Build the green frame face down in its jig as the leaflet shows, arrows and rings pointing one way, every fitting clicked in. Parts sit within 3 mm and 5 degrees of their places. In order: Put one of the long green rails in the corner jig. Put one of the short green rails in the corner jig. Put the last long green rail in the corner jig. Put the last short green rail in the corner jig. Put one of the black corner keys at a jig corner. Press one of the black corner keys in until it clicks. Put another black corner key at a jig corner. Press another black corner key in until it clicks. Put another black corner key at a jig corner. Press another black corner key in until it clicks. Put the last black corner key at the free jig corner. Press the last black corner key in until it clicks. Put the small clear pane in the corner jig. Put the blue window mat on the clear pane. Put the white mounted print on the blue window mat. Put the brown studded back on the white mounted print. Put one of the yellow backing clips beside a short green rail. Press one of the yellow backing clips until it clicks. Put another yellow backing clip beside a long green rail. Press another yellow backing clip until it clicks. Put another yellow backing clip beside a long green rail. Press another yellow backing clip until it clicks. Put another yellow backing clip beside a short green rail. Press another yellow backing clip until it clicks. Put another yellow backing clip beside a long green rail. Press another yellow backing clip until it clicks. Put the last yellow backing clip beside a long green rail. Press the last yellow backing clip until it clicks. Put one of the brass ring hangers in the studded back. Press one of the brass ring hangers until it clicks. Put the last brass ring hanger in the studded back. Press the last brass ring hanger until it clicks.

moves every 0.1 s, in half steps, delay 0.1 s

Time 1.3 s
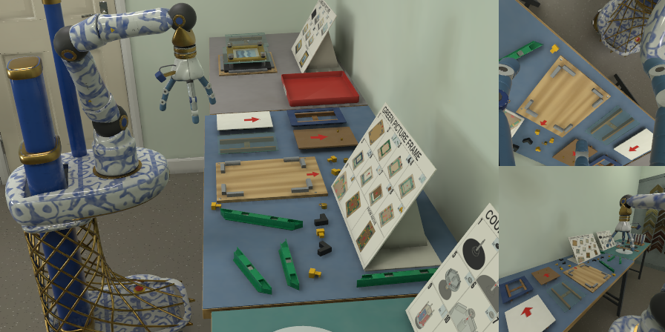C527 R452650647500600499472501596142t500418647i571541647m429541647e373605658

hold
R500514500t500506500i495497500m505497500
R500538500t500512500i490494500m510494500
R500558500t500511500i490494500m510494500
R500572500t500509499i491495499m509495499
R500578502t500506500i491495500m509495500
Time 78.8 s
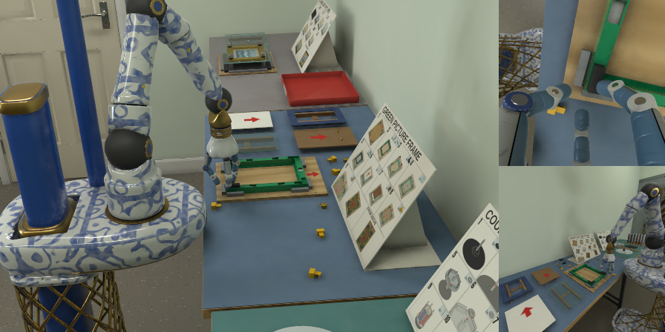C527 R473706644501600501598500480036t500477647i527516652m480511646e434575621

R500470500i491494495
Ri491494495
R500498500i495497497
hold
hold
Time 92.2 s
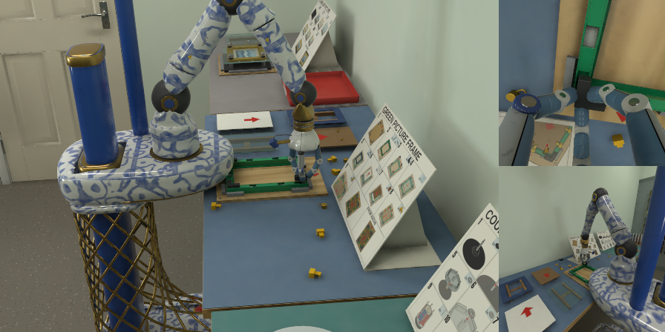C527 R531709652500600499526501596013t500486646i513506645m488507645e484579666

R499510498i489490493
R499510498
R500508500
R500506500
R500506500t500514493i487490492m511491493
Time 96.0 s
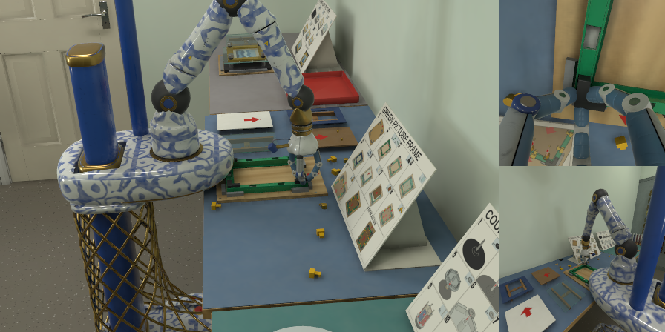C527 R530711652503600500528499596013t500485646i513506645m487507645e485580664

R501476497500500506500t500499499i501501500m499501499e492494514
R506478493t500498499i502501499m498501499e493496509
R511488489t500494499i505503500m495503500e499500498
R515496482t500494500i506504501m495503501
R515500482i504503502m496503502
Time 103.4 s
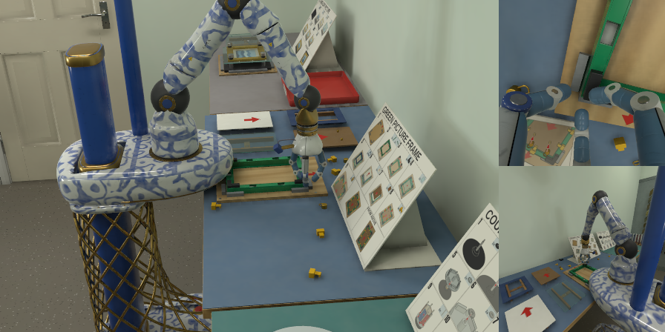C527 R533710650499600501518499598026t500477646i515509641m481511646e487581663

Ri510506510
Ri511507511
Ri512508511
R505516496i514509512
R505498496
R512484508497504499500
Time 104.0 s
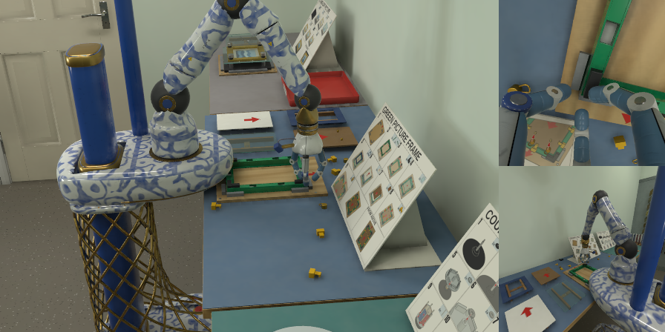C527 R533709650499600501518499598026t500477646i516509645m481511646e487581663

R524476529499514498500i513509506
R542478550499524498500i509507502
R559488561499530498500i496498496
R570498568501534497500i492495494e531526548
R573498571503536497500i492495495e533530549
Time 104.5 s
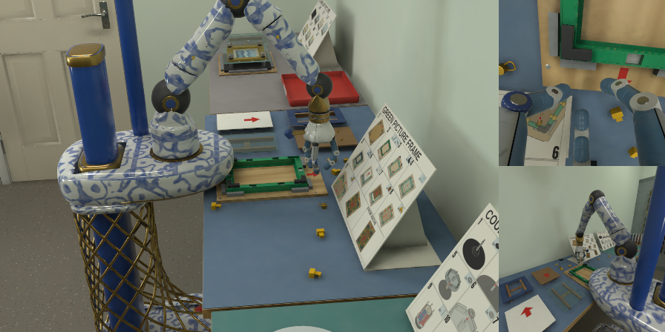C527 R544705660500600500537500593035t500477646i526516651m481511646e487582670

R577498567503536497500
R580500560503536497500
R585500551503536497500
R591500543503536497500
R597500530501536497500
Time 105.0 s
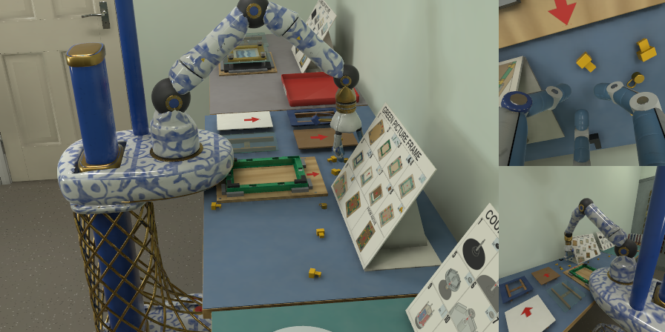C527 R566705677502600502566498575030t500477646i520512647m481511646e497592681

R600500516500536496500
R600502505502536495500
R597504496502536495500
R588514489502534495500
R572526486500528496500
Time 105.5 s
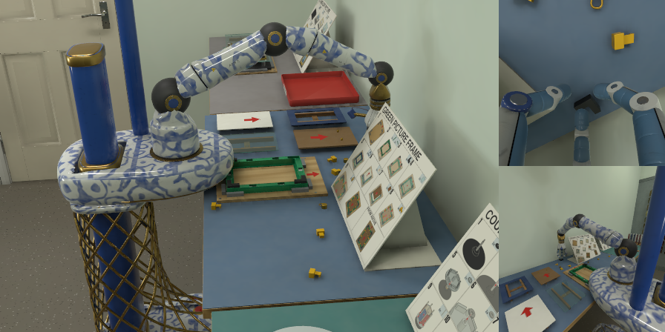C527 R592706680504600501587496549030t500477646i520512647m481511646e511614683

R551532487500522496500
R529534491500516496500
R513526495501510497500
R505512496
R501504497501502497500
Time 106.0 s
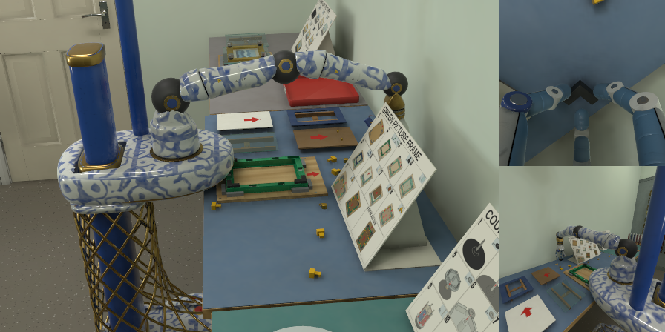C527 R602713678505600501594495534030t500477646i520512647m481511646e518633678

hold
hold
hold
R501510497498500501500
R499522498
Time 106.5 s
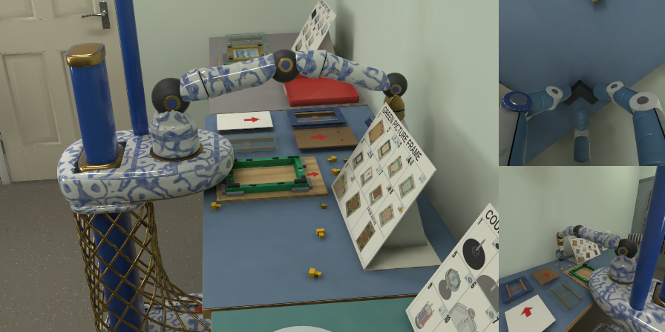C527 R602714677506600501594494533030t500477646i520512647m481511646e518633678

R500524500
R500518500
R502510499
hold
hold
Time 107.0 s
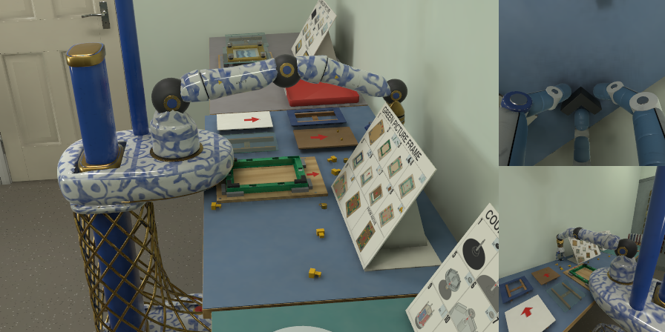C527 R602718677506600501594494533030t500477646i520512647m481511646e519636678

hold
Rt500505500i495497500m504498500
hold
Rt500505500i495497500m504498500
Rt500505500i495497499m504498500
Rt500503499i495497498m504498499
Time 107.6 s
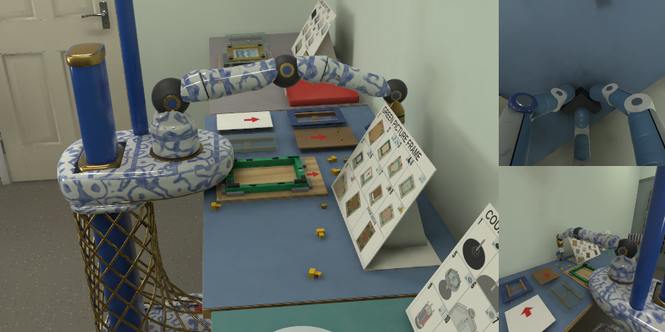C527 R602718677506600501594494533019t500483647i515509647m485509646e519636678

Rt500514493i482489489m517490490
Rt500522486i472484479m528484479
Rt500523486i472484478m528484478
R497488499t500521487i474485480m527485480
R496466500t500522486i472484478m528484478
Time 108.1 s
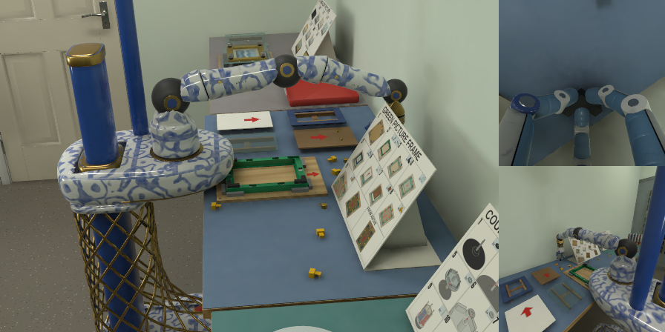C527 R602718677506600501594494533012t500487645i511507645m487507645e519636678

R482448504499512498500t500523486m529483477
R460440508499532498500i471484477
R434446516500548500500m530482476e453398552
R411464518501556502500e441402560
R397480522501560502500
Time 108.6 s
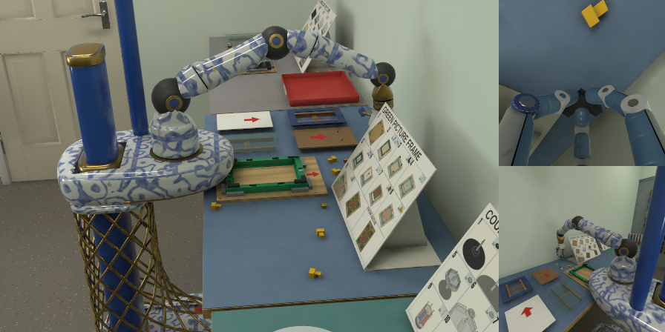C527 R591705680507600499599493508011t500487645i511507645m487507645e512617685

R393492523501560502500
R391500524499560503500m529483477
R391502524499562503500
R392500525501562502500
R393500523501560504500
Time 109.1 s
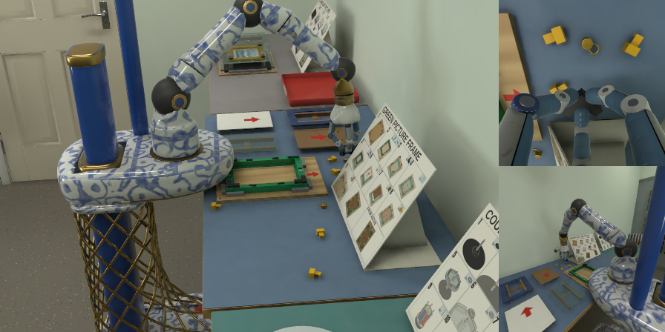C527 R563704686506600495588493453011t500487645i511507645m487507645e493596699

R393502523500560504500
R396502524499560503500e433474538
R402502524499556503500e435480533
R413504520501550502500e445484525
R435512514501540502500
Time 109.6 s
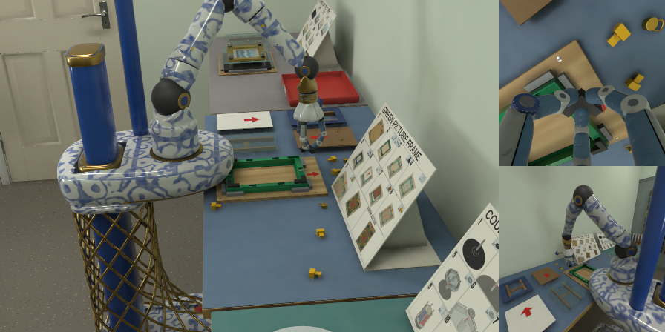C527 R535704692502600494552493415011t500487645i511507645m487507645e475586707

R459522509499530503500i472485478
R479522506499520503500
hold
R498500501501502502500
hold
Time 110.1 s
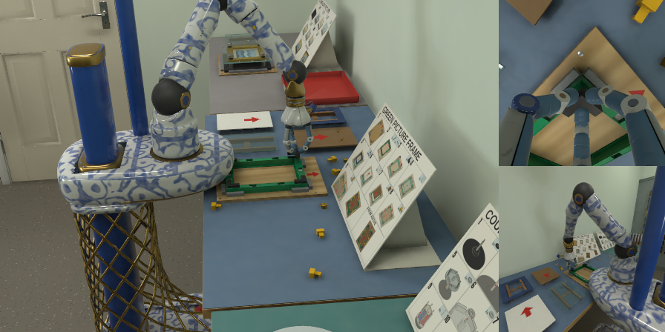C527 R527707694500600493533494406011t500487645i511507645m487507645e470586711

R502500499
R502504499499498503500
R502512499497498503500
R500514500495498504500
R501510502
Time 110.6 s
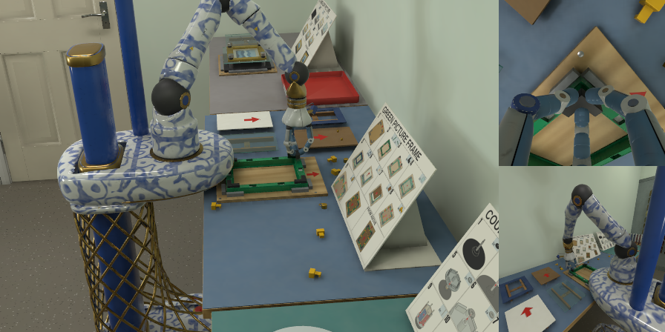C527 R527709694497600491534493406011t500487645i511507645m487507645e472589713

R501508502
R502508499
R501506497
R500504500
hold
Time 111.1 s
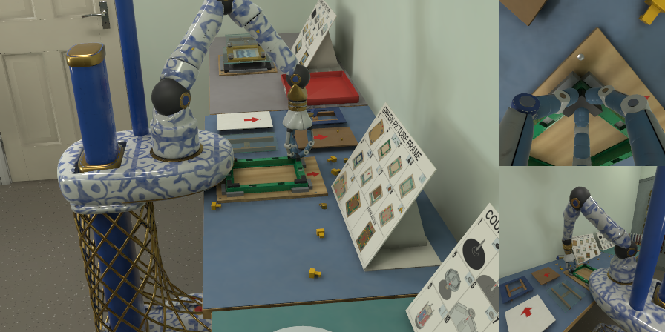C527 R527711694497600491535492407011t500487645i511507645m487507645e473590713

hold
Rt500512494i484492491m516490490
Rt500499500i499500500m501500500
Ri501500500m499500500
Rt500499500i501501500m499501500
R499502498t500499499i501501499
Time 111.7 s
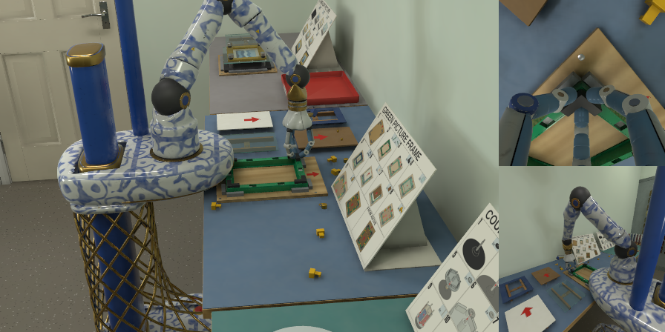C527 R527711694497600491535492407016t500485645i513508645m485508646e473590713

Rt500498500i502501500m498501500
Rt500494500i506503500m495504500
Rt500493501i507504501m493504501
Rt500495501i505503501m496503501
Rm498501501
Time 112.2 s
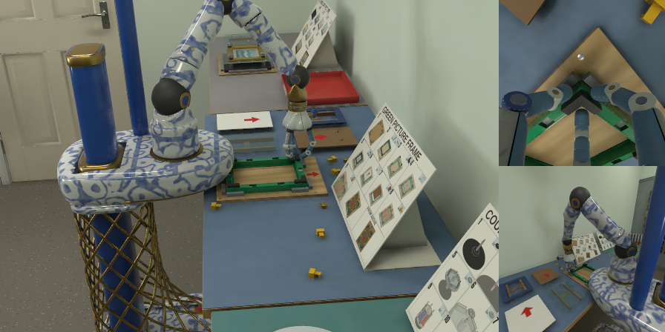C527 R527712694497600491535492407029t500478646i519511646m480511646e473590713

R500492500506500498500
R499478498516500496500
R500474500516500496500
R504478505509500496500
R511488513
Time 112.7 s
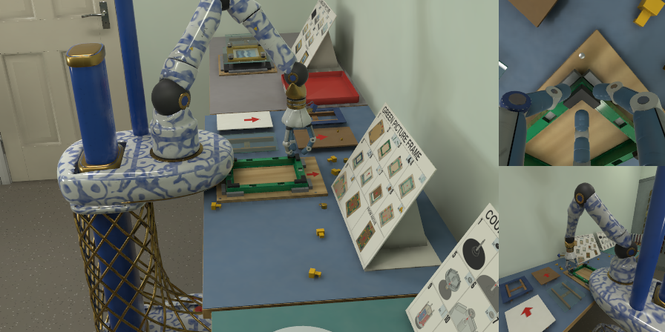C527 R527707694500600500534500406031t500477646i520512646m479512646e473585707

R518496521
R518504519
R511512511
R503514501
R499512498
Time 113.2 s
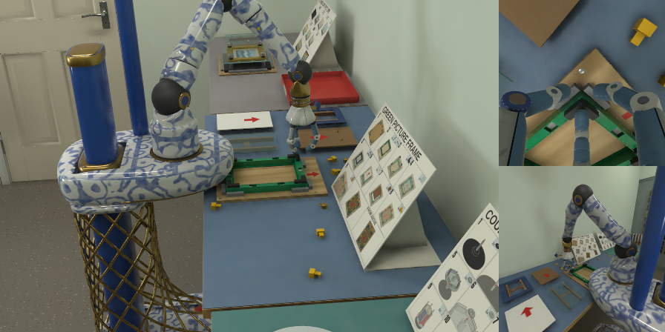C527 R531708698500600500534500406031t500477646i520512646m479512646e474587709

R497512499
R498516501
R500518500m498501502
R500522500500500500500m497502504
R500524500m495503505
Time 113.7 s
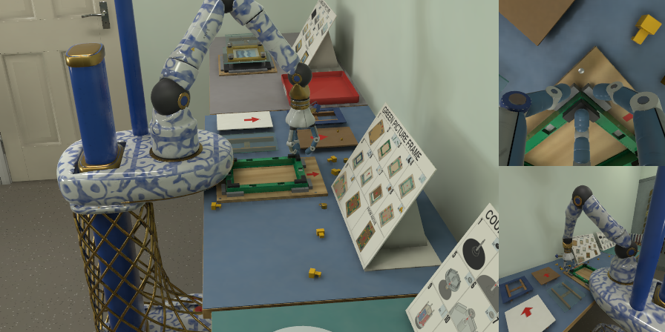C527 R530710697500600499535500406028t500477646i520512646m483510643e475588709

R501526502m494504506
R501528504m492505507
Rm491506509
Rm489507511
Rm487508511
Rm486509512
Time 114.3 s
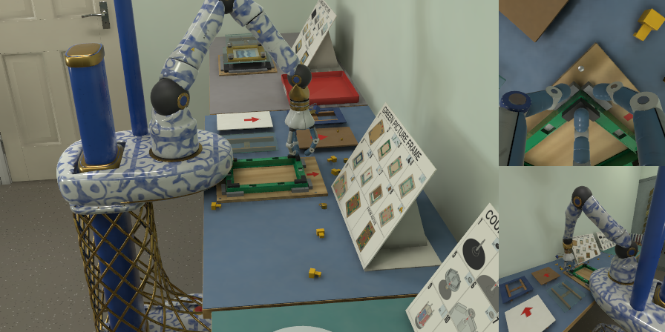C527 R530710696499600499535499406027t500477646i520512646m485508641e475588710

R505518507m485510512
R504504505m484510512
R501488504m485510510
R500472500m485510507
R497460499m487508503
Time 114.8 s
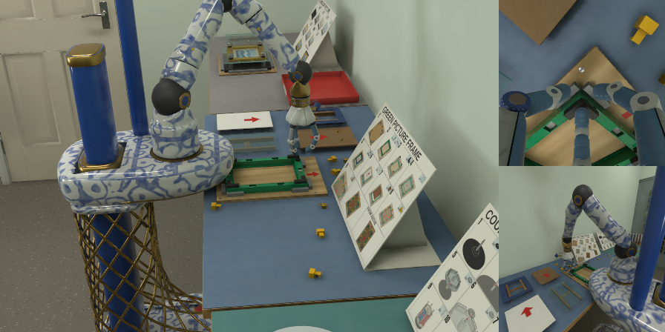C527 R530707698499600499535499406034t500477646i520512646m476514651e474587709

R499458498m503498497
R500470500m508494495
R500486500m509494495
hold
hold
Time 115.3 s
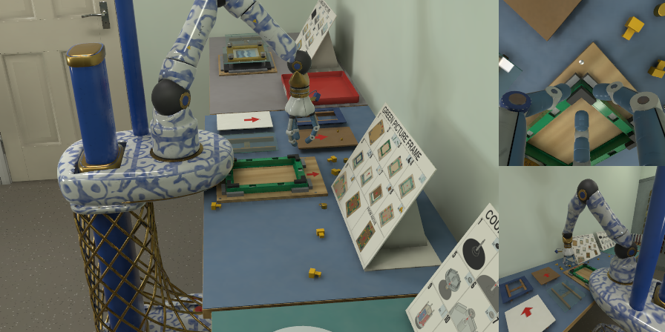C527 R530700697500600500535500406031t500477646i520512646m479512647e469582706

hold
Rt500495502i504502502m497502501
Rt500473505i523513505m478513504
Rt500443499i551529499m450529498
Rt500430484i563536485m436537484
Rt500445478i553531477m447531477
Rt500468481i531518480
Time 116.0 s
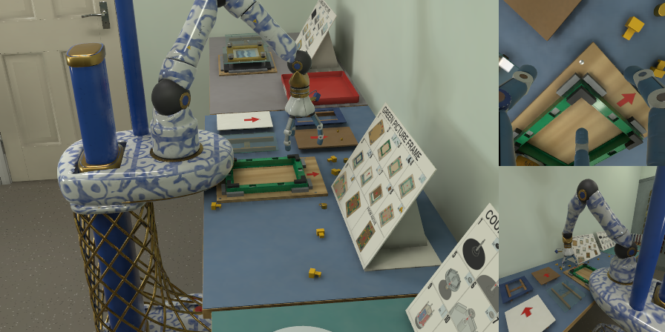C527 R530700697500600500535500406135t500423647i565537648m435537648e469583706

Rt500487490
hold
hold
hold
B500501500
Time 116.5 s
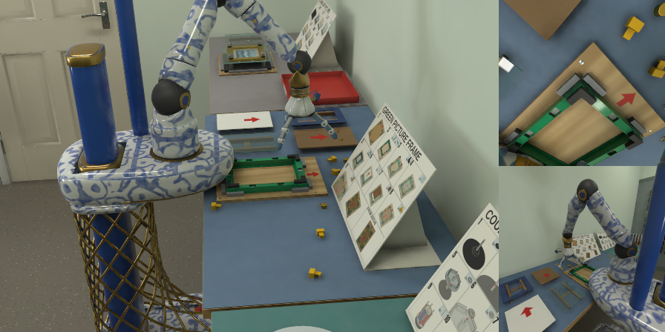C527 R530700697500600500535500406142t500391628i595555629m406554630e469583706

B498505500
B496511500
B493517500
B491522500
B489527500
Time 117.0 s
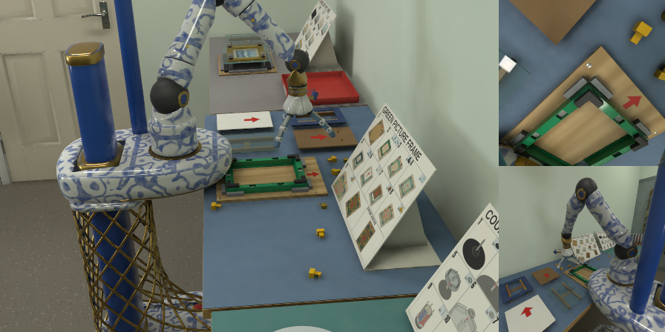C527 R528700701500600500535500406142t500391627i595555629m406554630e467583710

B487532501
B485535501
B484538500
B484539500
B484539500
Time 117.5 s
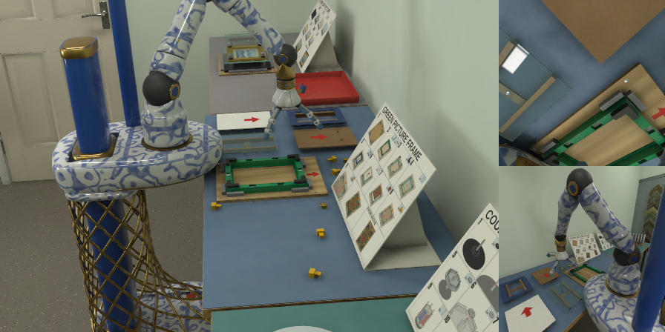C527 R519700718500600500535500406142t500391627i595555629m406554630e458583727

B484538500
B485537500
B487534501
B488530501
B489526500
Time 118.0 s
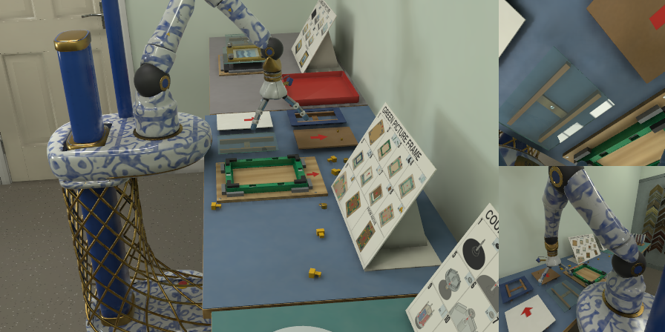C527 R509700738500600500535500406142t500391627i595555629m406554630e448583747

B491520500
B494514500
B497508500
hold
hold
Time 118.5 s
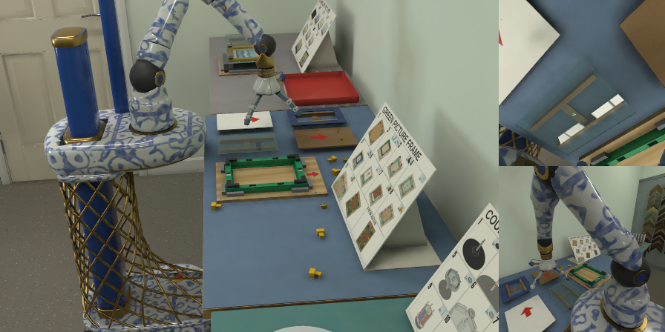C527 R504700747500600500535500406142t500391627i595555629m406554630e443583756

hold
hold
R486500490500480500500t500502502i498499502m501499501
R471500479500460500500i497498503m503498503
R461502470500448500500t500508505i489493509m511493509
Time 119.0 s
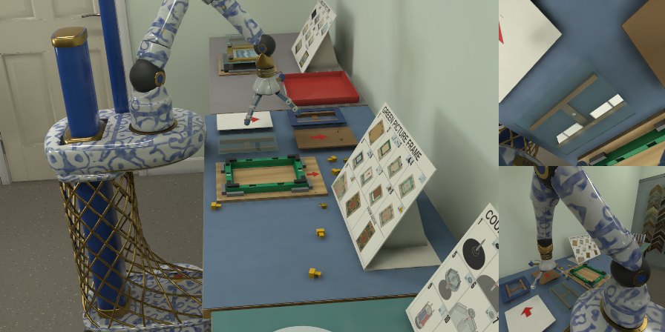C527 R503700747500600500540500409142t500392628i595555629m406554630e443582755

R457504469500440500500t500501500i498499501m502499502
R456508467500438500500t500508505i490494507m510494507
R454510468498436501500t500498499i505503496m495503496
R457516469498436501500m495503495
R459522470501436502500
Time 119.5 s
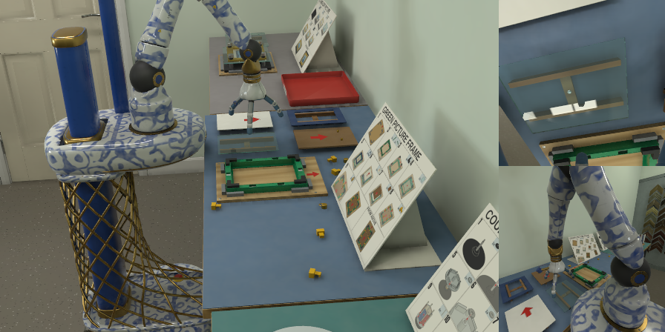C527 R490702737501600500586499449142t500397632i588551635m412551635e440574741

R465530475501438502500
R473536480498440501500t500499499
R482538487498448501500
R491532493500460500500
R497518497500478500500
